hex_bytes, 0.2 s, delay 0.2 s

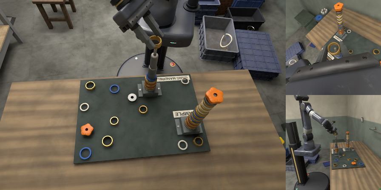R 50 371 383, 65 65 -39, -51 -1 -86, 41. Base. Camera 674, 4 88 47, 100 -4 0

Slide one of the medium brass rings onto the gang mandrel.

7507FD8EC800800800B94800800800
